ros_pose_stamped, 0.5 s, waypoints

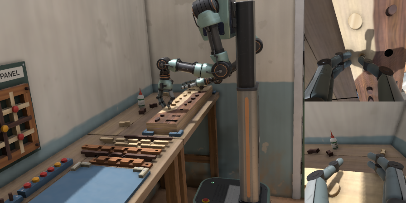R 334 -214 100, 97 14 -21, 14 -99 0, 58, tips 0 -38 146, 12 37 147, -12 37 147. L 316 226 87, 3 -1 -100, -97 25 -3, 15, tips 0 15 144, 12 -17 146, -12 -16 147. Base. Camera -282 1868 534, 37 -90 -23, -93 -36 -9
right_pose: {position: {x: 0.3337, y: -0.2137, z: 0.1001}, orientation: {x: -0.775, y: -0.055, z: -0.627, w: 0.047}}
right_gripper: {position: 0.0582}
right_thumb: {thumb_x: 0.0000, thumb_y: -0.0379, thumb_z: 0.1459}
right_index: {index_x: 0.0115, index_y: 0.0373, index_z: 0.1468}
right_middle: {middle_x: -0.0115, middle_y: 0.0375, middle_z: 0.1466}
left_pose: {position: {x: 0.3159, y: 0.2258, z: 0.0871}, orientation: {x: -0.613, y: 0.790, z: -0.013, w: 0.010}}
left_gripper: {position: 0.0147}
left_thumb: {thumb_x: 0.0000, thumb_y: 0.0150, thumb_z: 0.1443}
left_index: {index_x: 0.0115, index_y: -0.0171, index_z: 0.1464}
left_middle: {middle_x: -0.0115, middle_y: -0.0165, middle_z: 0.1467}
base: {forward: 0.0000, left: 0.0000, turn_left: 0.000}

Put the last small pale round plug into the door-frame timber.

right_pose: {position: {x: 0.4205, y: -0.1563, z: 0.0998}, orientation: {x: -0.728, y: -0.149, z: -0.657, w: 0.126}}
right_thumb: {thumb_x: 0.0000, thumb_y: -0.0375, thumb_z: 0.1459}
right_index: {index_x: 0.0115, index_y: 0.0370, index_z: 0.1467}
right_middle: {middle_x: -0.0115, middle_y: 0.0371, middle_z: 0.1465}
left_pose: {position: {x: 0.3329, y: 0.2426, z: 0.0951}, orientation: {x: -0.557, y: 0.830, z: -0.013, w: 0.009}}
left_gripper: {position: 0.0337}
left_thumb: {thumb_x: 0.0000, thumb_y: 0.0270, thumb_z: 0.1460}
left_index: {index_x: 0.0115, index_y: -0.0225, index_z: 0.1464}
left_middle: {middle_x: -0.0115, middle_y: -0.0220, middle_z: 0.1467}
base: {forward: 0.0000, left: 0.0001, turn_left: 0.000}
